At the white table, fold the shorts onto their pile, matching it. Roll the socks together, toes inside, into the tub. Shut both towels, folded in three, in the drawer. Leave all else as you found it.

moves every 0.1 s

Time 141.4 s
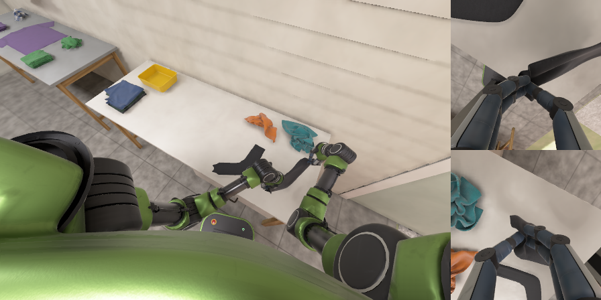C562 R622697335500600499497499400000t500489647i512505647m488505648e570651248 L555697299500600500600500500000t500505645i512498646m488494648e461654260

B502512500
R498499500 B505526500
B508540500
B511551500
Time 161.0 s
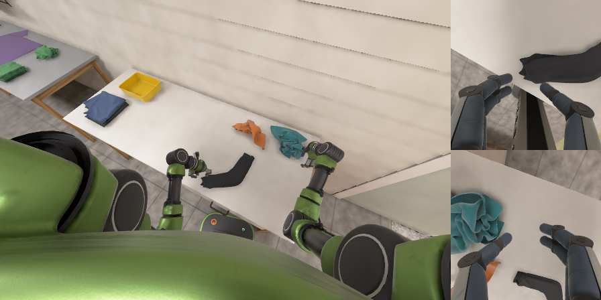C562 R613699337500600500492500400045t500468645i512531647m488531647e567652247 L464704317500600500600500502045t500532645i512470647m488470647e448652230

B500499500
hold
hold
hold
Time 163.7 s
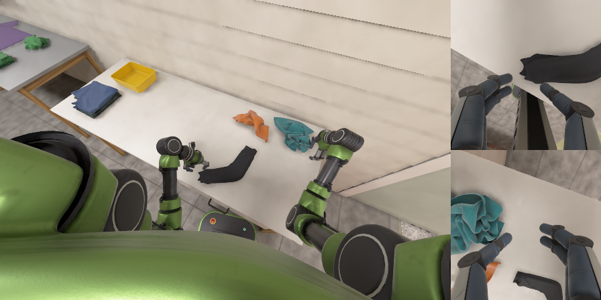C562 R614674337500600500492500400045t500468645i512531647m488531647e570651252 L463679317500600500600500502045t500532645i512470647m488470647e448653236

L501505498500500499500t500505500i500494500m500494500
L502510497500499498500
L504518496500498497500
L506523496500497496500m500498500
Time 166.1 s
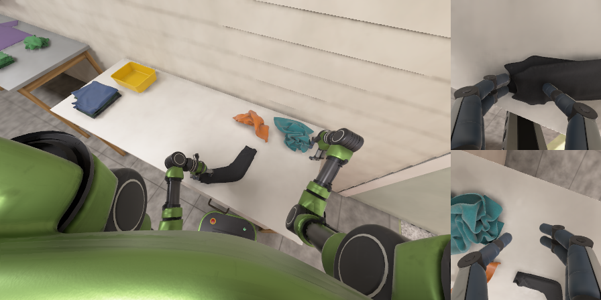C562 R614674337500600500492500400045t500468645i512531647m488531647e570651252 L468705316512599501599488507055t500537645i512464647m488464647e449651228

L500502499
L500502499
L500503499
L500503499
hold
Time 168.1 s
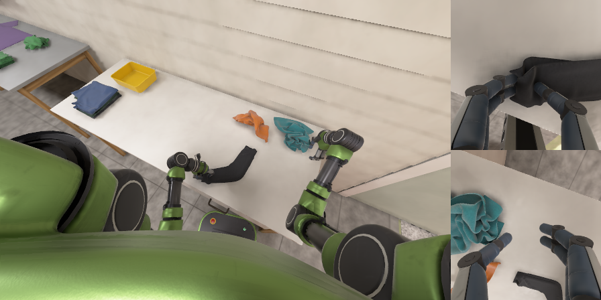C562 R614674337500600500492500400045t500468645i512531647m488531647e570651252 L470706316512599501599488507027t500521645i512479647m488477647e448652228

Lt500495500i500505500m500505500
L502501500t500495500i500505500m500505500
L502501499t500495500i500505500m500504500
L503501499t500495500i500505500m500504501
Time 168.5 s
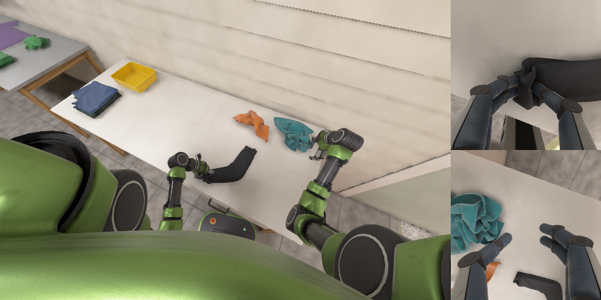C562 R614674337500600500492500400045t500468645i512531647m488531647e570651252 L471706316512599501599488507016t500516646i512484647m488483646e448652228

L503501499t500495500i500506500m500504501
Lt500495500i500506500m500504501
L502502499t500494500i500506500m500505500
L502502500t500494500i500506500m500505500
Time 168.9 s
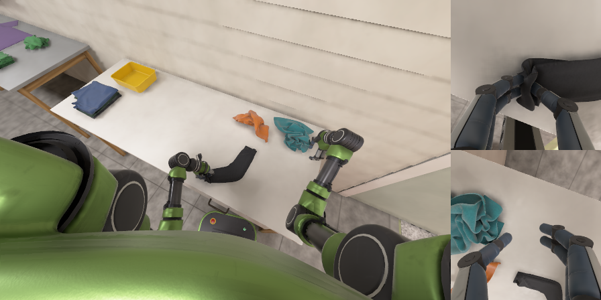C562 R614674337500600500492500400045t500468645i512531647m488531647e570651252 L472706316512599501599488507006t500512646i512489647m488488647e448652228

L503501500t500494499i500507499m500505500
Lt500499499i500507499m500505500
L501502499i500508499m500506500
Li500503498m500506499
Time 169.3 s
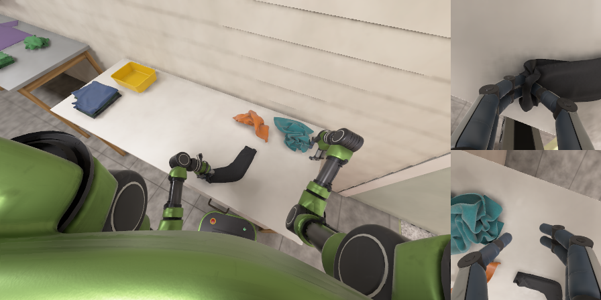C562 R614674337500600500492500400045t500468645i512531647m488531647e570651252 L472706316512599501599488507003t500511646i512492648m488492647e447652228

Lm500506499
Lm500506499
Li500502499
Lt500496499i500504499m500503499
Lt500492497i500508497m500505497
Lt500488495i500511496m500508496
hold
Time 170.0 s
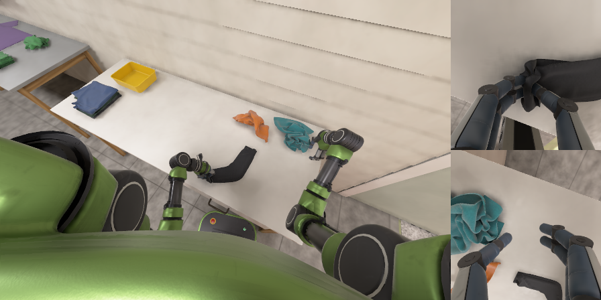C562 R614674337500600500492500400045t500468645i512531647m488531647e570651252 L473706316512599501599488507001t500512646i512492647m488495647e447652228

Lt500488495i500510496
Lm500508496
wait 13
L500498499500500502500
L500495499500500504500
L501490499499500508500
L502486500499500511500
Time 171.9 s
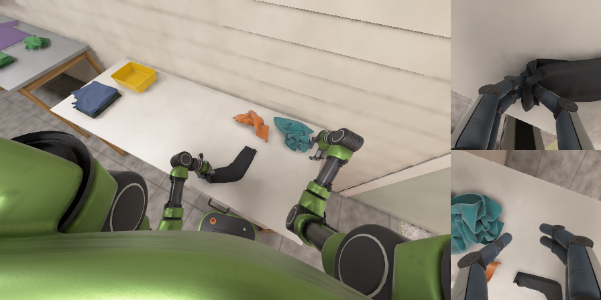C562 R614674337500600500492500400045t500468645i512531647m488531647e570651252 L473705316508600501599492507000t500511645i512493647m488496646e446652228

L505483501499500514500
L507484501499500516500
L508488500499500517500
L509492500499500518500
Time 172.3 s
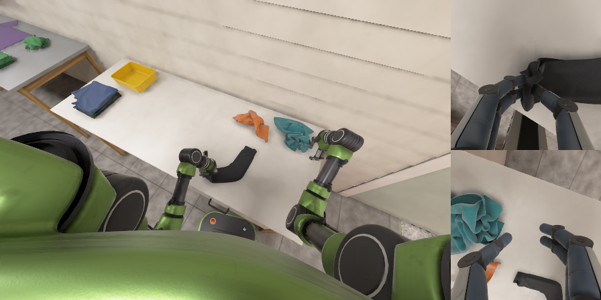C562 R614674337500600500492500400045t500468645i512531647m488531647e570651252 L475700316488599499599512507000t500511645i512493647m488496646e443652232

L511495500499500518500
L513497501499500518500
L514498500498500518500
L514498500498500518500
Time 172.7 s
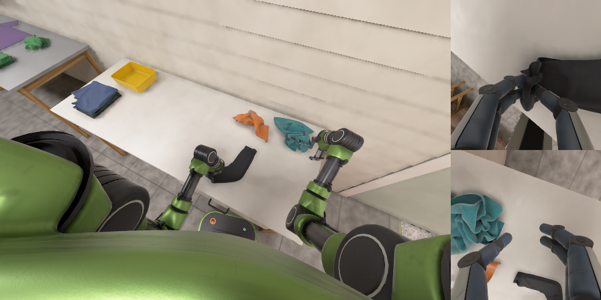C562 R614674337500600500492500400045t500468645i512531647m488531647e570651252 L478699317467594498594533507000t500511645i512493647m488495646e441654239

L514499500498499518500
L513500500499500519500
L513502500499500519500
L513504500499500518500
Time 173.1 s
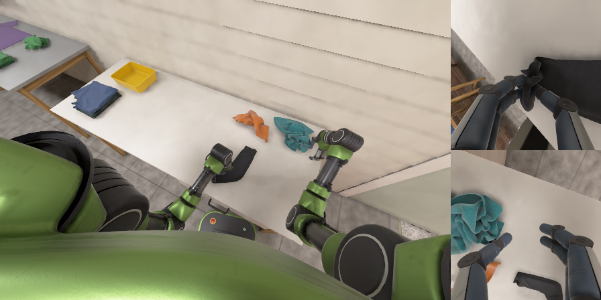C562 R613674337500600500492500400045t500468645i512531647m488531647e570651252 L482699317447585496585553506000t500510645i512493647m488495647e444655249

L513507501499500518500
L512509500499500518500
L510509500499500515500
L507507500499500512500
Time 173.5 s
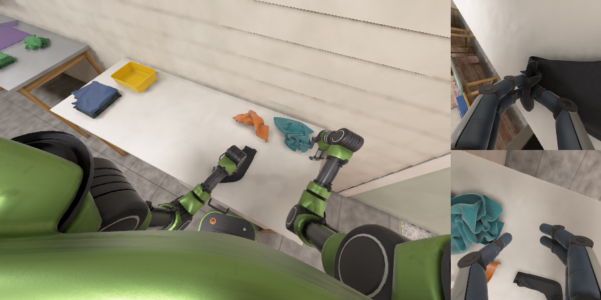C562 R613674337500600500492500400045t500468645i512531647m488531647e570651251 L486701317433574495574567506000t500510645i512492647m488495647e451655256

L504504500
L502502500500500503500
L500500499500500501500
hold
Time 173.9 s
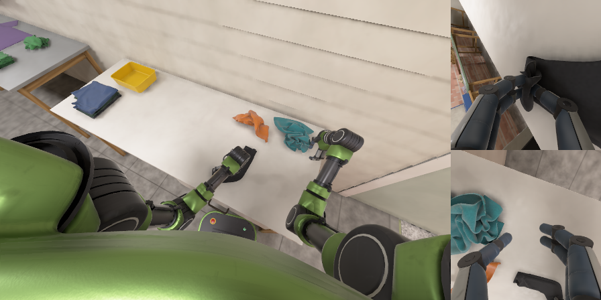C562 R613674337500600500492500400045t500468645i512531647m488531647e570651251 L487702317428569495569572505000t500510645i512492647m488495647e453654258

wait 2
Lt500493496i500506496m500505497
Lt500505499i500494499m500492500
Lt500519501i500480500m500479501
L499500499t500523501i500478500m500475500
Lt500520501i500479500m500478500
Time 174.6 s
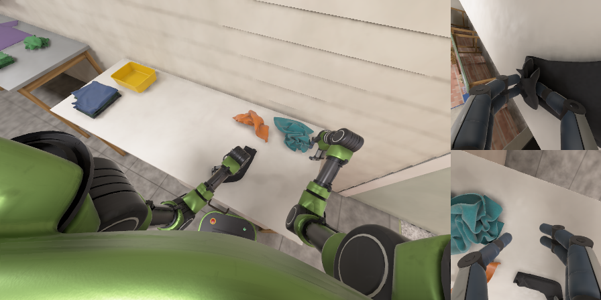C562 R613674337500600500492500400045t500468645i512531647m488531647e570651251 L487702317428569495569572505028t500524646i512478647m488479647e453654258

Lt500511500i500489500
Lt500510501m500494500
Lt500510501
Lt500511501
Lt500512501
Lt500513501
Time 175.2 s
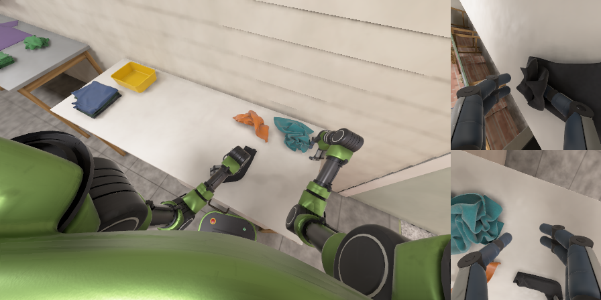C562 R613674337500600500492500400045t500468645i512531647m488531647e570651252 L487702317428569495569572505045t500530644i512467647m488467647e453654259

Lt500514501
Lt500515501
hold
L500502499500500497500t500516502
L502503499500500491500
L503504500501500486500t500517502
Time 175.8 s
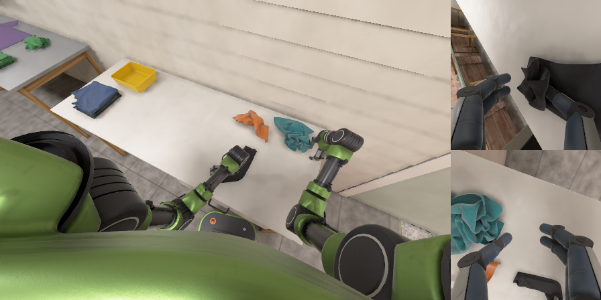C562 R613674337500600500492500400045t500468645i512531647m488531647e570651252 L487701317430572495571570506047t500531645i512467647m488467647e452655258

L504504500501500483500
L504504499501500482500t500517501
L504505499501500481500t500518501
L504505499501500481500
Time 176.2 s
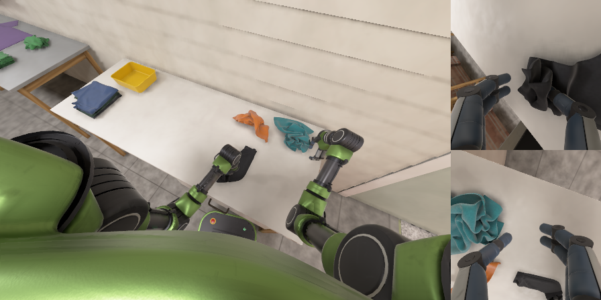C562 R614674338500600500492500400045t500468645i512531647m488531647e570651252 L489702318449586496586551507049t500534645i512467647m488467647e448655254

L504505499502500481500t500517501
L505505499502500482500
L504505499501500482500
L505505499501500483500t500512501
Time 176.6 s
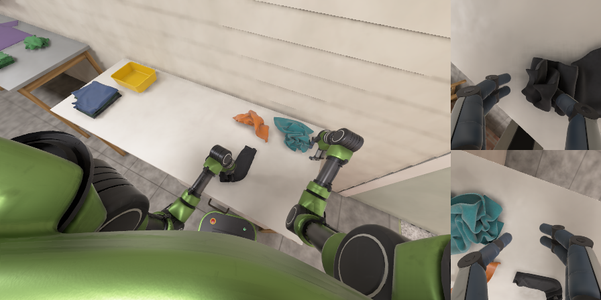C562 R614674338500600500492500400045t500468645i512531647m488531647e570651252 L492703318469595498595531507056t500540646i512467647m488467647e444655248

L505504499501500483500t500509501
L506503500501500485500t500506501
L507500500501500486500t500503501
L506496500501500488500t500499500
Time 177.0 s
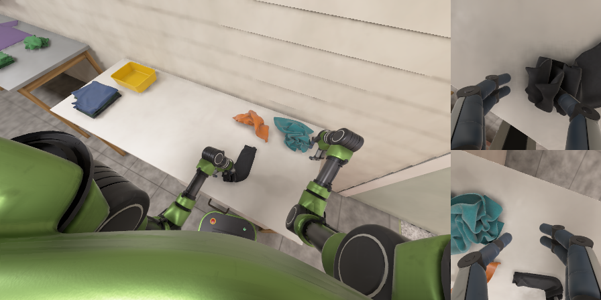C562 R614674337500600500492500400045t500468645i512531647m488531647e570651252 L494703318486599499599514507062t500546647i512467647m488467647e442654243

L504492499501500491500t500496500
L500486499501500493500t500492499
L497480499501500494500t500491499
L493478499501500492500t500492499
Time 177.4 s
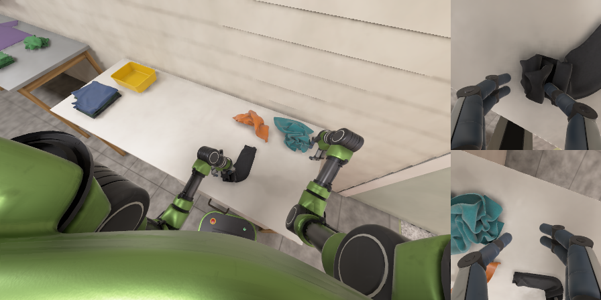C562 R613674337500600500492500400045t500468645i512531647m488531647e570651252 L495699318495600500600505508053t500538646i512467647m488467647e441654241

L488478498501500488500
L483483498501500486500
L478487497501500484500
L477492497501500486500
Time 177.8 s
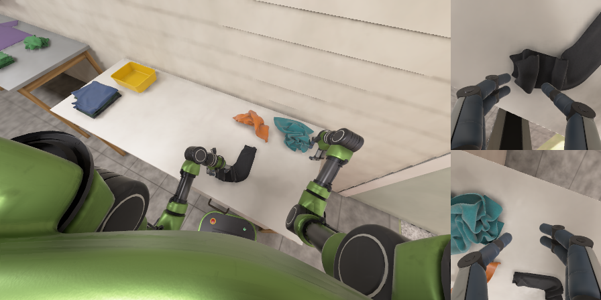C562 R613674337500600500492500400045t500468645i512531647m488531647e570651252 L490693317511599501599489507050t500534646i512467647m488467647e442653235

L479495498501500488500
L485498499
L492500499500500496500
L497500499
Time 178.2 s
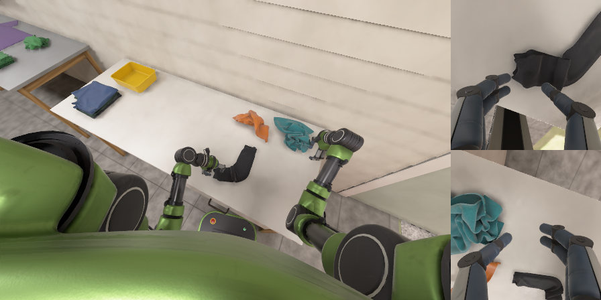C562 R614674337500600500492500400045t500468645i512531647m488531647e570651252 L485692317520598501598480507050t500534646i512467647m488467647e444652230

hold
hold
L500504500500500501500
L501508501500500502500
L503515503500500504500
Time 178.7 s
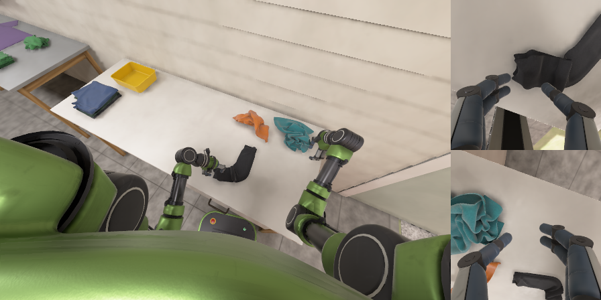C562 R614674337500600500492500400045t500468645i512531647m488531647e570651252 L485694318519598501598481507050t500534646i512467647m488467647e444652231

L505519505500500505500
L506522506500500506500
L505522506500500506500
L504519505500500505500
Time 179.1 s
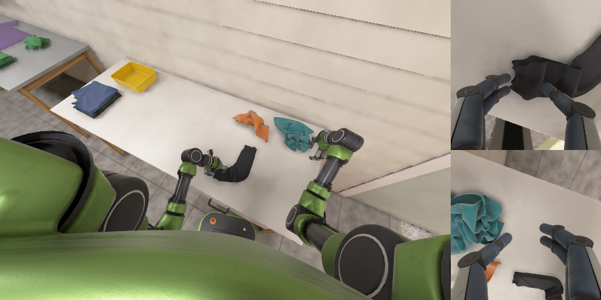C562 R613674337500600500492500400045t500468645i512531647m488531647e570651252 L487700319513599501599487507050t500534646i512467647m488467647e443653234

L503515503500500504500
L502509502
hold
hold
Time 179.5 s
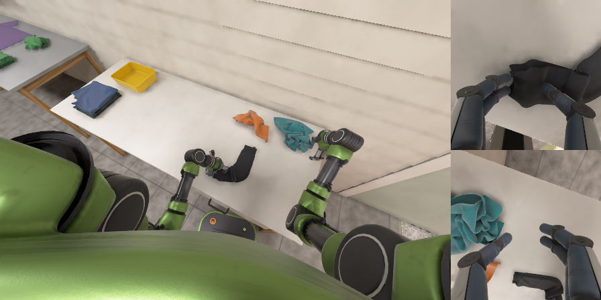C562 R613674337500600500492500400045t500468645i512531647m488531647e570651252 L488704321509600501599491507050t500534646i512467647m488467647e443653235

hold
L499500499
hold
L499501499
L500502499
L500502499
L500502499
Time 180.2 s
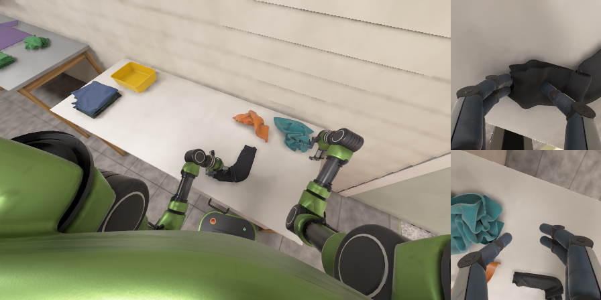C562 R613674337500600500492500400045t500468645i512531647m488531647e570651252 L488705320509600501599491507050t500534646i512467647m488467647e443653235

L500502499
L500502499
L500502499
L500502500
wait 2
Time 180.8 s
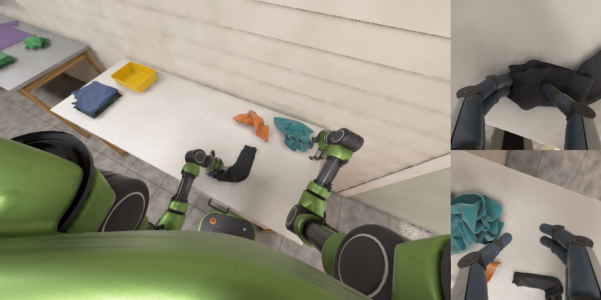C562 R614674337500600500492500400045t500468645i512531647m488531647e570651252 L488706321509600501599491507050t500534646i512467647m488467646e443653236

L499502499
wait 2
Lt500496500i500504500m500504501
L501502500t500495500i500505500m500505500
L502501500t500495500i500505500
L503501500t500495500i500505500m500505500
